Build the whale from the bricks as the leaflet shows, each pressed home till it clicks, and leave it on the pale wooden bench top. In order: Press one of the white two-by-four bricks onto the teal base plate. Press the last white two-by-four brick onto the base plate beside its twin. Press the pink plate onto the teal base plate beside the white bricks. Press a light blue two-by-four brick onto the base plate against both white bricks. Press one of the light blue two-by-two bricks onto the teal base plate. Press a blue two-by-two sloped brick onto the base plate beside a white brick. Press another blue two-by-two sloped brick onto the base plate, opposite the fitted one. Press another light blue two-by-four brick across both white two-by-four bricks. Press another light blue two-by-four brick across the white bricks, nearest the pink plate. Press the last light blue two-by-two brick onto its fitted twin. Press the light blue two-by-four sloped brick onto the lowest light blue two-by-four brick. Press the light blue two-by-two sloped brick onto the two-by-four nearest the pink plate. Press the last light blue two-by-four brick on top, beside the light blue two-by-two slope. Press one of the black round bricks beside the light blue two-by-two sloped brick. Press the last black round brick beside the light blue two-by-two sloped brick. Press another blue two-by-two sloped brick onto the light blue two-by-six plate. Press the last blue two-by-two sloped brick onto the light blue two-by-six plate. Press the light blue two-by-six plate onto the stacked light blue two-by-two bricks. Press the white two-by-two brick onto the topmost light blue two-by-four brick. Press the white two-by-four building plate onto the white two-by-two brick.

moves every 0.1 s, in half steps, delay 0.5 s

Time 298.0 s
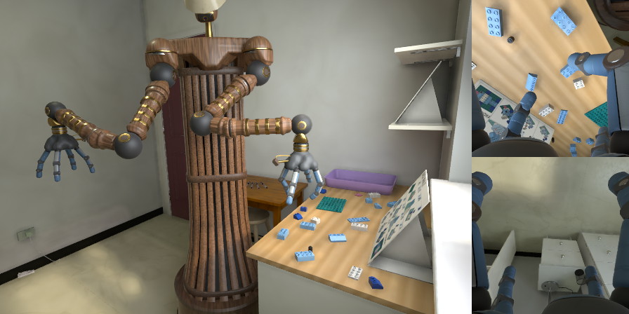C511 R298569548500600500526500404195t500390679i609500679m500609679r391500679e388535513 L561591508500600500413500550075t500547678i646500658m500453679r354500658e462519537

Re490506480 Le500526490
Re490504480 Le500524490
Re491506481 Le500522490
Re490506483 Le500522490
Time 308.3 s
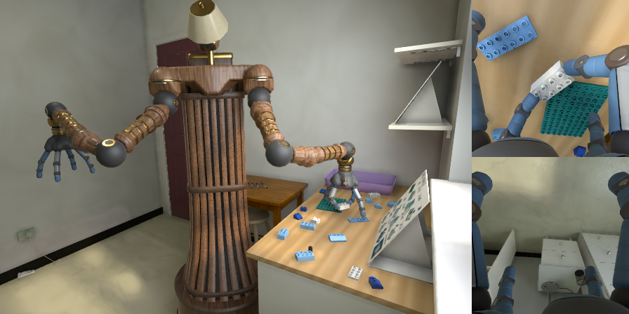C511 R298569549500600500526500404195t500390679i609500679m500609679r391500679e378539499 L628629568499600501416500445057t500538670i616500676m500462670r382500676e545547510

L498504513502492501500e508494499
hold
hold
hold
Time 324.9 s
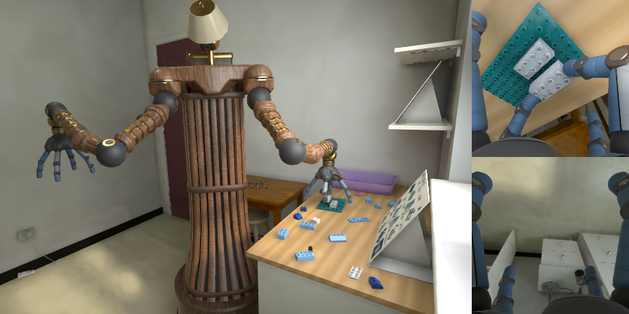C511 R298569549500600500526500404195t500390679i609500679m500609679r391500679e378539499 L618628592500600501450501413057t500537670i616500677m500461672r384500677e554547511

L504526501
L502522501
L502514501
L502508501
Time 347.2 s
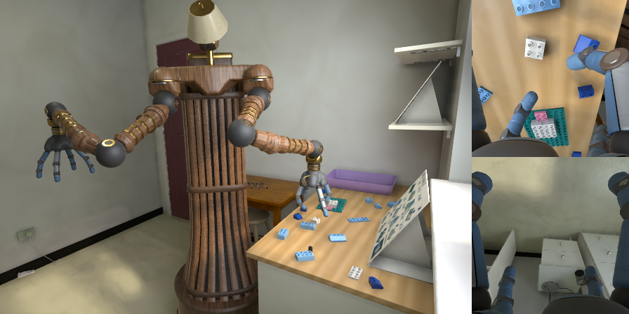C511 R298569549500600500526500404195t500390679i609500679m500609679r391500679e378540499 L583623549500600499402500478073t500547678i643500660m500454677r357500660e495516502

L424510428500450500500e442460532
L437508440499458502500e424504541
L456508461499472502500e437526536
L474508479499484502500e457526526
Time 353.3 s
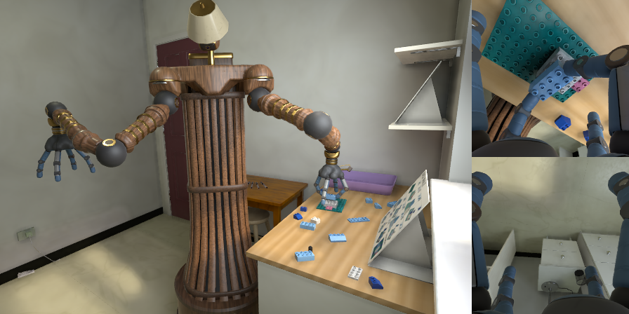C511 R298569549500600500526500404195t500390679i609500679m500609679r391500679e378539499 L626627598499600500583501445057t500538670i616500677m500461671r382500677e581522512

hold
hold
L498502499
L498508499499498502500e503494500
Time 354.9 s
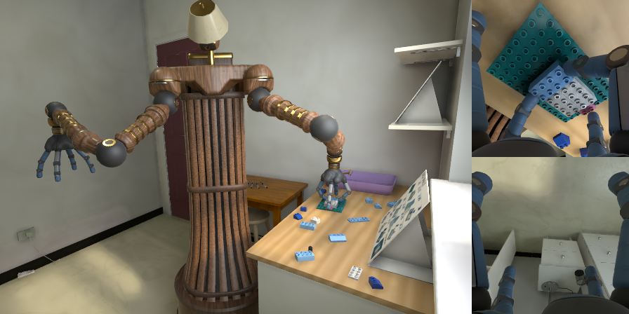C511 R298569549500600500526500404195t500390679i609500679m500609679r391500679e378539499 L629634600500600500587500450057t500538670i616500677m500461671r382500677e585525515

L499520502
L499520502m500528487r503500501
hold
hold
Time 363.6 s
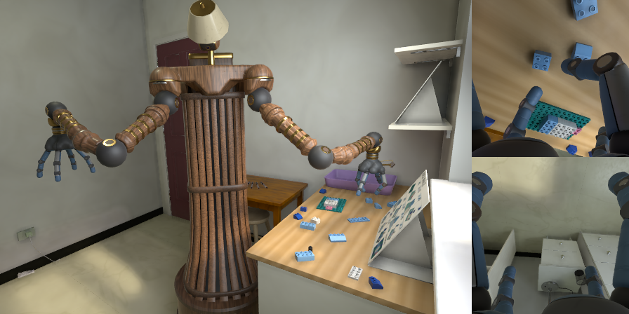C511 R298569549500600500526500404195t500390679i609500679m500609679r391500679e378539499 L680621595499600500565500424038t500533677i644500659m500475677r356500659e592560542

L533504499498508499500r497500497
L533506499498508499500
L532506501501508498500
L532512501501508498500
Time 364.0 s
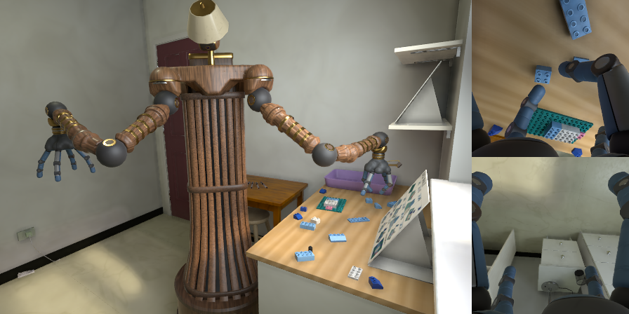C511 R299569549500600500526500404195t500390679i609500679m500609679r391500679e378539499 L687622595499600500561500421041t500532678i646500657m500471678r356500659e597558545

L533516499498506499500
L533512499498506499500r496500496
L532506501500508497500
L532502501500508497500
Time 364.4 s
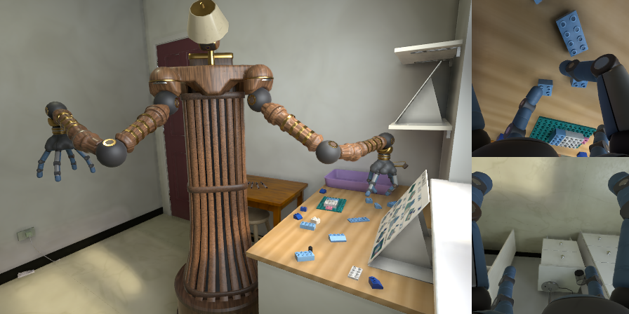C511 R299569549500600500526500404195t500390679i609500679m500609679r391500679e378539499 L696624595499600500556501417043t500532679i646500657m500469679r357500660e603555549

L533498499498508499500r497500497
L534496500500506500500
L533498502501506498500r497500497
L532500501500508497500
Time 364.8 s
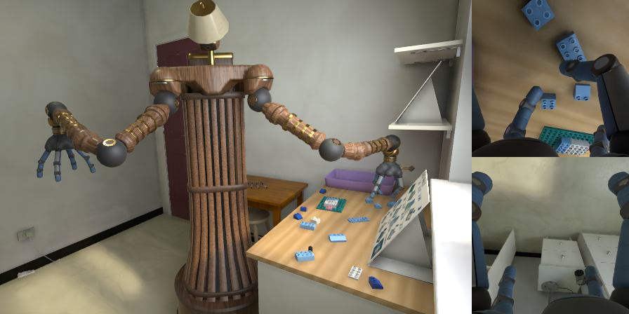C511 R299569549500600500526500404195t500390679i609500679m500609679r391500679e378539499 L703627594499600500551500414043t500532679i646500657m500469679r357500660e608554553

L530498499498508499500
L532498501498508499500r497500497
L532500501500506497500
L530502499500506497500
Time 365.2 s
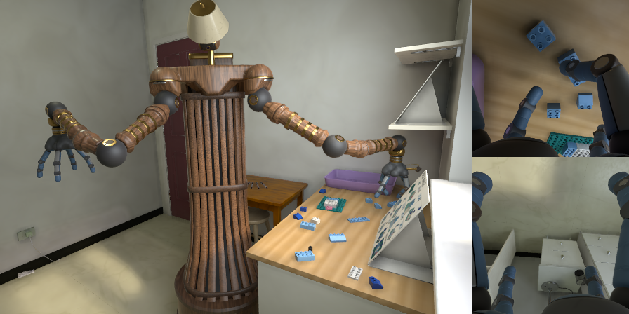C511 R299569549500600500526500404195t500390679i609500679m500609679r391500679e378539499 L711627594499600500546501411043t500532679i646500657m500469679r358500661e613550559

L527500500498506499500r497500497
L522500501500506500500
L514500501r497500497
L507502500500502497500r497500497
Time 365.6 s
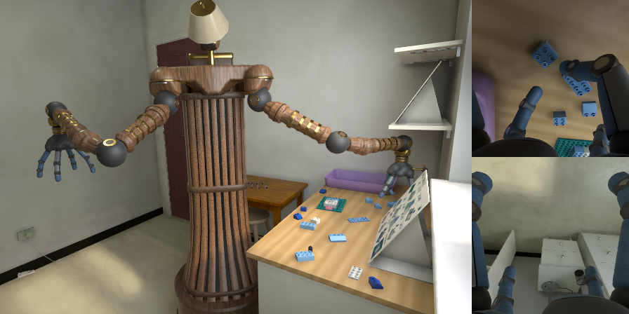C511 R299569549500600500526500404195t500390679i609500679m500609679r391500679e378539499 L717627593499600500542500409043t500532679i646500657m500469679r359500662e619546565

Lr497500497
L500500500r497500497
Lr496500497
hold
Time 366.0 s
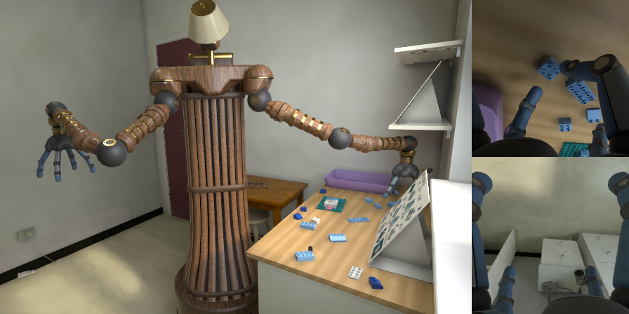C511 R299569549500600500526500404195t500390679i609500679m500609679r391500679e378540499 L723628593499600500538501408043t500532679i646500657m500469679r360500663e623543570

hold
Lr495500496
L496498502r495500496
L494496501r496500496
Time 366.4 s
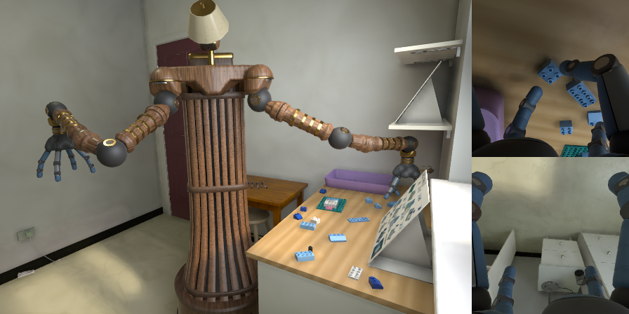C511 R299569549500600500526500404195t500390679i609500679m500609679r391500679e378540499 L723629593500600500538500408043t500532679i646500657m500469679r362500664e623543571

hold
Lr497500497
Lr497500497
hold
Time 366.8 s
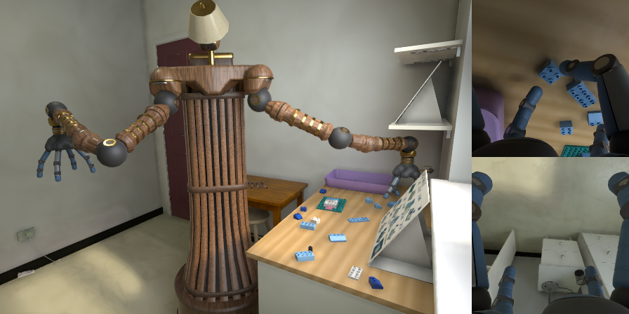C511 R299569549500600500526500404195t500390679i609500679m500609679r391500679e378540499 L723629593500600500538500408043t500532679i646500657m500469679r356500659e623543570

hold
L496504502r497500497
L496512502
L496520502r497500497
L499520502
L499516502r497500497
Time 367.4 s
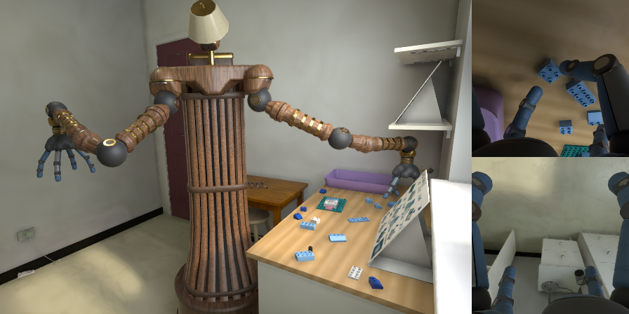C511 R299569549500600500526500404195t500390679i609500679m500609679r391500679e378540499 L723628593500600500538500408043t500532679i646500657m500469679r358500661e623544570

L499508502r497500497
L497504500r497500497
Lr493500494
hold
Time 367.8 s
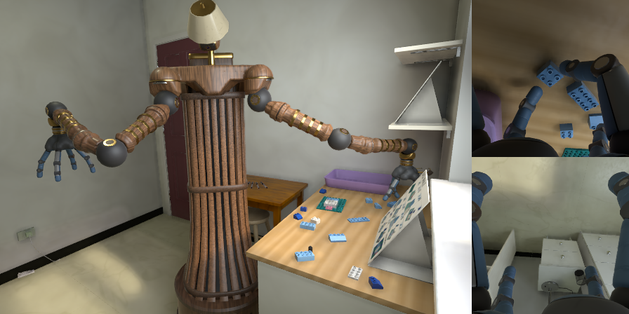C511 R299569549500600500526500404195t500390679i609500679m500609679r391500679e378540499 L723633593500600500538500407043t500532679i646500657m500469679r360500662e623545572

Lt500498500m500503500
Lt500495500m500505500r497500497
Lm500506500
Lt500495500m500506500
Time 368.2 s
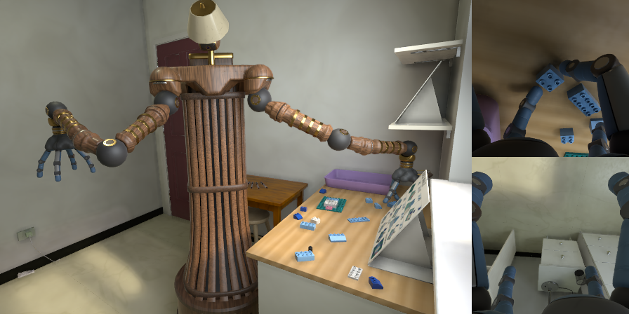C511 R299569549500600500526500404195t500390679i609500679m500609679r391500679e378540499 L723634593500600500538500408043t500532679i646500657m500469679r359500662e623545572

Lt500495500m500506500
Lt500495500m500506500
Lt500499500m500502499
Lt500499499i498500501m500503498r502500502
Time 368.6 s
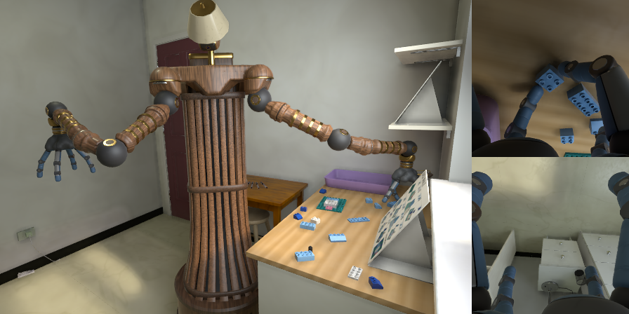C511 R299569549500600500526500404195t500390679i609500679m500609679r391500679e378540499 L723634593500600500538500408036t500528679i646500657m500472679r355500658e623545572

Li497500502r504500503
Li496500503r505500504
Li496500503r504500503
hold
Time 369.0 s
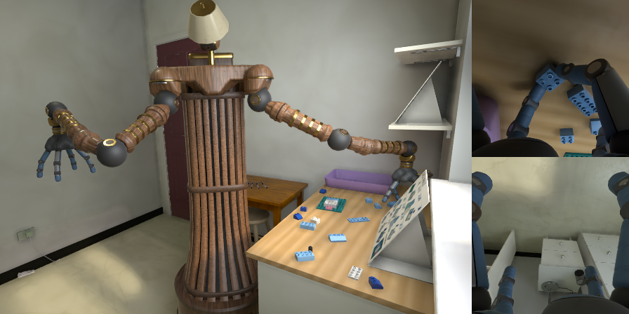C511 R299569549500600500526500404195t500390679i609500679m500609679r391500679e378540499 L723634593500600500538500408029t500525680i646500657m500476680r354500657e623545572

hold
L499484502
L496470502
L482464504500498500500
L464466506500494500500i499500501r501500501
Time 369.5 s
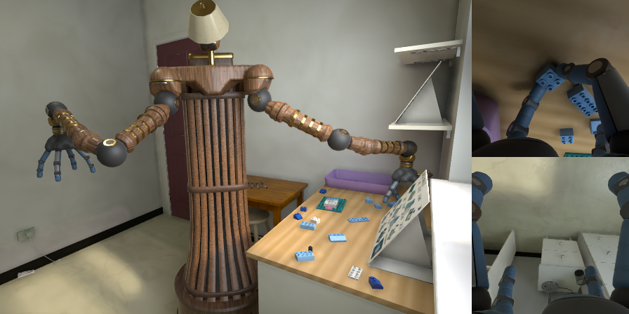C511 R299569549500600500526500404195t500390679i609500679m500609679r391500679e378540499 L723634593500600500538500408029t500525679i641500661m500477679r359500662e623545572

L441474510500488500500
L419482513500482500500
L402482516500480503500
L394472517500478503500e434534441
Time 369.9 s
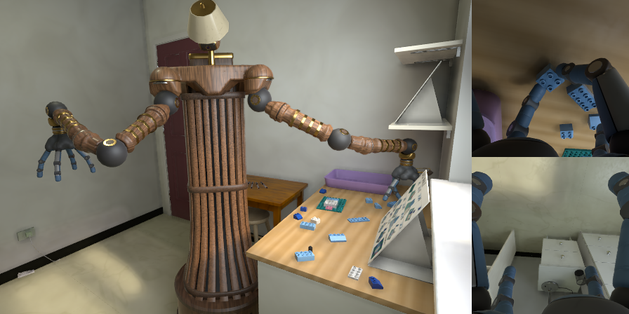C511 R299569549500600500526500404195t500390679i609500679m500609679r391500679e378540499 L721630593500600500539500408029t500525679i640500662m500477679r359500662e621546569

L387470517500476503500e433532442
L380472520500474503500e431532448
L377482520499474504500
L380492520499474504500
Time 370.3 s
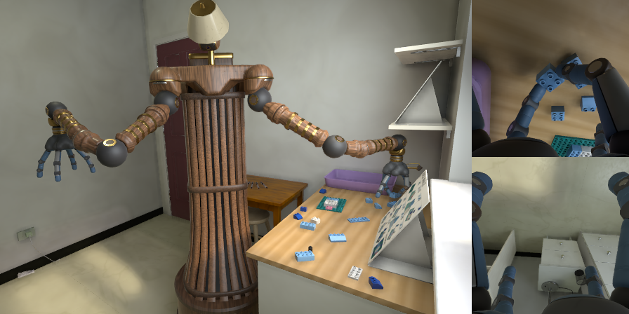C511 R299569549500600500526500404195t500390679i609500679m500609679r391500679e378540499 L702624596501600500551499414029t500525679i639500663m500477679r360500663e609554556

L380504522501474506500e437508450
L380510520500474503500e441494445
L381514518499476504500e446480441
L383518519501476506500e449484451
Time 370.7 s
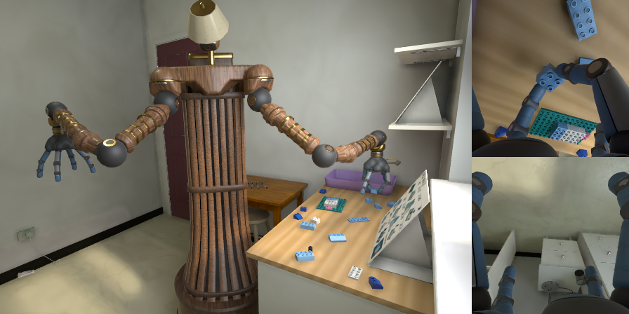C511 R298569549500600500526500404195t500390679i609500679m500609679r391500679e378540499 L677619600502600499567498425029t500525679i639500663m500477679r360500663e593562544

L395520516501478506500e448498465
L413520514500482503500
L440516511500486503500
L464512509500492503500
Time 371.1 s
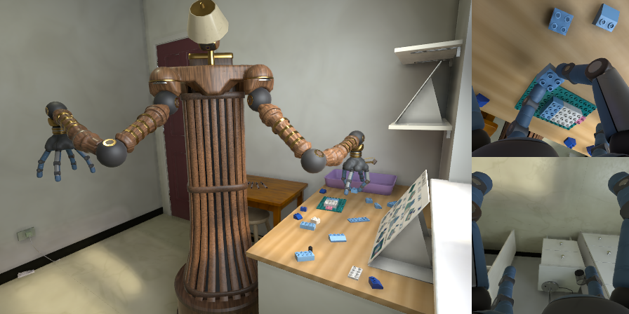C511 R298569549500600500526500404195t500390679i609500679m500609679r391500679e379539499 L654621604502600499578498438029t500525679i639500663m500477679r360500663e579562533

L482508504500496503500
hold
hold
hold
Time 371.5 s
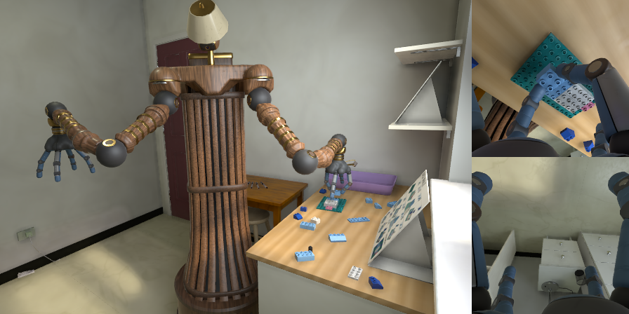C511 R298569549500600500526500404195t500390679i609500679m500609679r391500679e378540499 L635624607501600500586499449029t500525679i639500663m500477679r360500663e569562528

hold
hold
L500500503
L503502502
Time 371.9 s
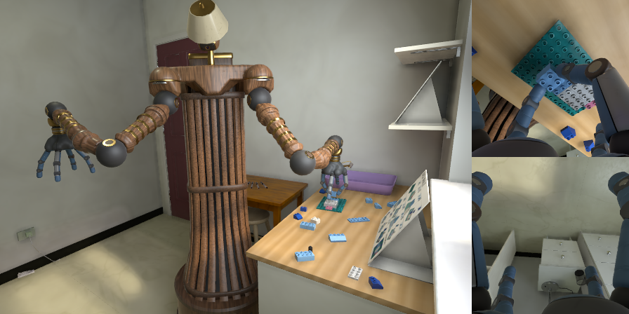C511 R298569549500600500526500404195t500390679i609500679m500609679r391500679e378539499 L632625607501600500587500451029t500525679i639500663m500477679r360500663e568562527

hold
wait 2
L499504502
L500510500
L500518500
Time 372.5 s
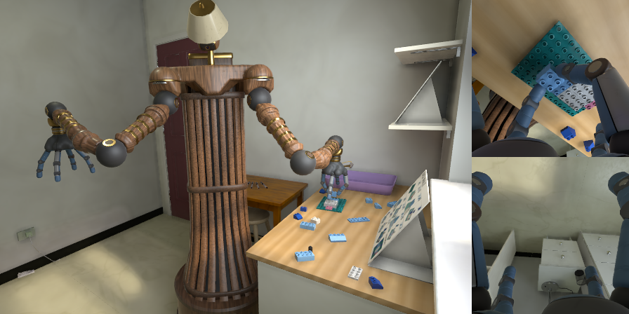C511 R298569549500600500526500404195t500390679i609500679m500609679r391500679e378539499 L633626607500600500587500451029t500525679i639500663m500477679r360500663e568563527

L500524500
L500520500
L500514500
L499510502
L499506502
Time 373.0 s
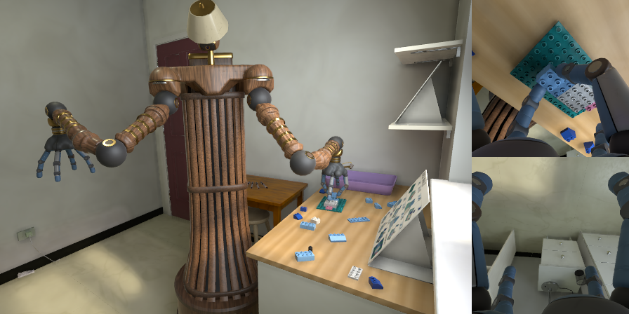C511 R298569549500600500526500404195t500390679i609500679m500609679r391500679e378539499 L633629607500600500587500451029t500525679i639500663m500477679r360500663e567563528

L499504502
L502504501
hold
hold
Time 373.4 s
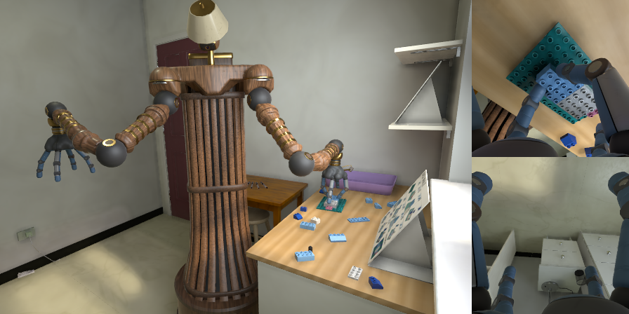C511 R298569549500600500526500404195t500390679i609500679m500609679r391500679e378539499 L633632607500600500587500451029t500525679i639500663m500477679r360500663e566564528

L500500503m500501499
L500498503t500499500m500501500
Lt500501500m500499500
Lm500499500
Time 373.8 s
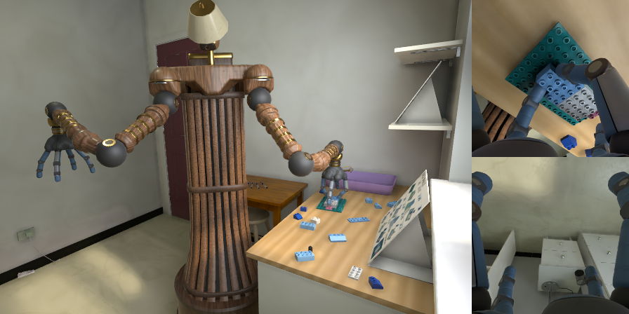C511 R298569549500600500526500404195t500390679i609500679m500609679r391500679e378539499 L633632607500600500587500451029t500525679i639500663m500476679r360500663e566564528

L500498500t500502500m500498500
Lt500503500m500497500
L500492503
L500486503t500501500i503500498r497500498
L499484502i505500496r495500496
L499486502i505500496
L502486501r497500497
L500486503i502500498
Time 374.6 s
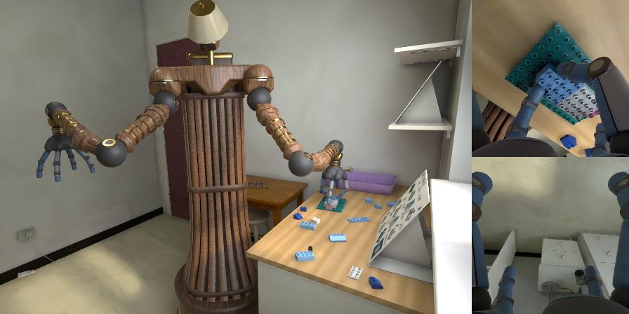C511 R298569549500600500526500404195t500390679i609500679m500609679r391500679e378539499 L633631607500600500587500451035t500528679i639500663m500473679r360500663e566564528

L493492507
L486498509i501500499
L485500511
L483500513
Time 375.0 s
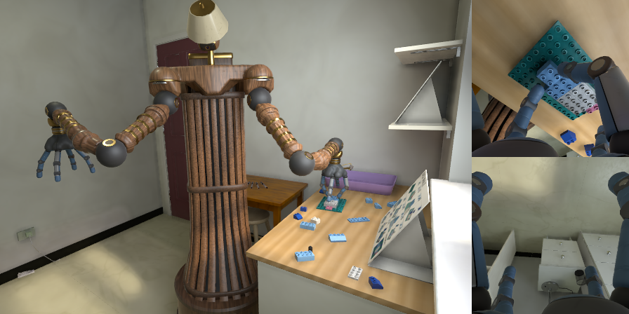C511 R298569549500600500526500404195t500390679i609500679m500609679r391500679e378539499 L633628607500600500587500451036t500528679i644500659m500473679r356500659e567563527

L483502513
L485504511
L490506507
L498508503
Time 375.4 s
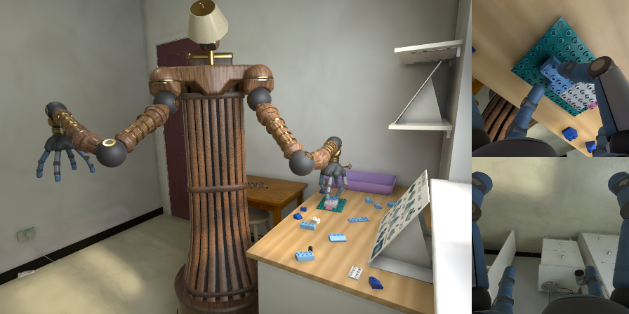C511 R298569549500600500526500404195t500390679i609500679m500609679r391500679e378539499 L630627608500600500587500451036t500528679i646500657m500473679r354500658e567563527

L502510501
L502510501
L500510503
L499512502
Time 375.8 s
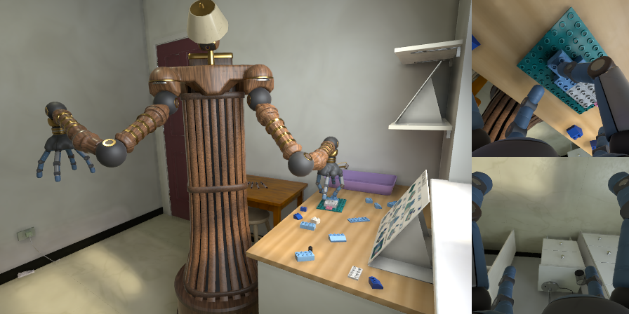C511 R298569549500600500526500404195t500390679i609500679m500609679r391500679e378539499 L627628610500600500587500451036t500528679i646500657m500473679r354500658e566564528

L499514502
L502514501t500503501
L499514502499500502500t500504502
Lt500506503
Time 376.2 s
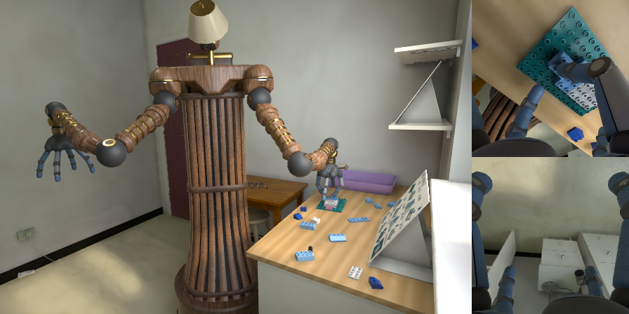C511 R298569549500600500526500404195t500390679i609500679m500609679r391500679e378539499 L627629610501600500587499451035t500527678i646500657m500473679r354500658e565565528

hold
Lt500507504
L500510503
L502498501t500508504
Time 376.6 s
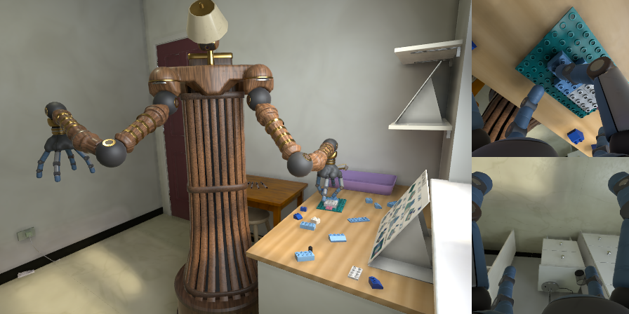C511 R298569549500600500526500404195t500390679i609500679m500609679r391500679e378539499 L627630610502600499587498451032t500524677i646500657m500473679r354500658e565565528

L502486501t500508504
L502478501
L499476502t500498500
L500476503t500496498
L500474507t500496498
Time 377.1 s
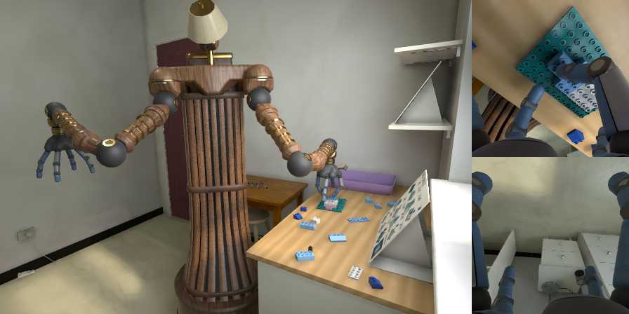C511 R298569549500600500526500404195t500390679i609500679m500609679r391500679e378540499 L627630611502600499587498451034t500526678i646500657m500473679r354500658e565565528

L498476523500498500500e528482498
L498478543500494500500t500501500m500498500e552470503
L499486573499488502500t500503500m500496500e567486526
L497494596500486503500e586486545
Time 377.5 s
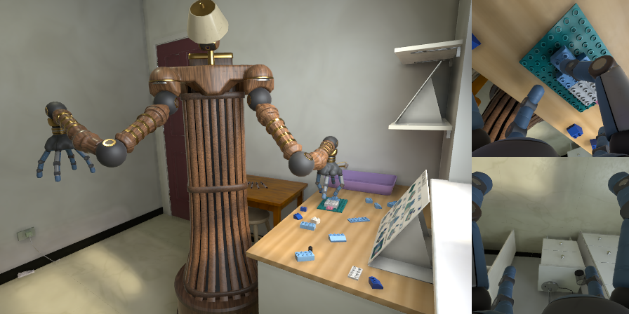C511 R298569549500600500526500404195t500390679i609500679m500609679r391500679e378539499 L627625610501600499587499451039t500531681i646500657m500473679r354500658e567563528

L496502608502484501500e593482552
L496508608500484500500e581494566
L495516600500486500500
L495524585501486498500
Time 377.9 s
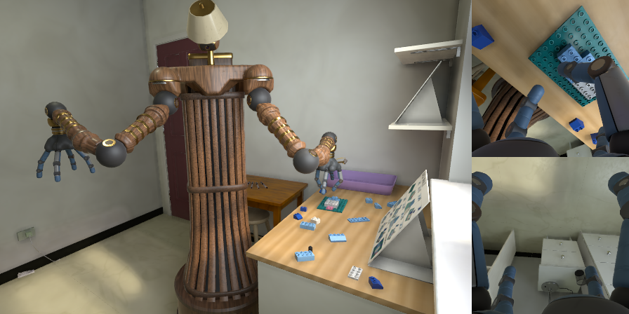C511 R298569548500600500526500404195t500390679i609500679m500609679r391500679e378539499 L627620617501600499588499453038t500529679i646500657m500472679r354500658e577560530

L497528559503490500500
L497528532
L498518513501498498500
L499506504
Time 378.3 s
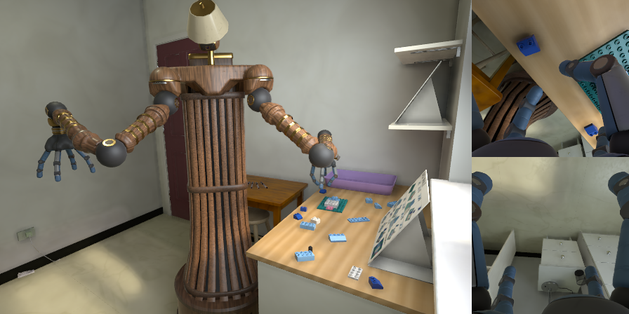C511 R298569549500600500526500404195t500390679i609500679m500609679r391500679e378539499 L626621640499600499593500464043t500531679i646500657m500469679r354500658e596559545

L500500503
hold
hold
L499508502
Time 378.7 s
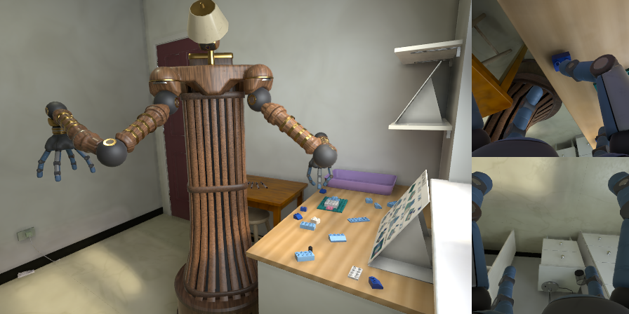C511 R298569549500600500526500404195t500390679i609500679m500609679r391500679e379539499 L625627651499600499595500470043t500531679i646500657m500469679r354500658e599562552

L500518503
L502522501
L502518501
L499510502
L498508503502500501500
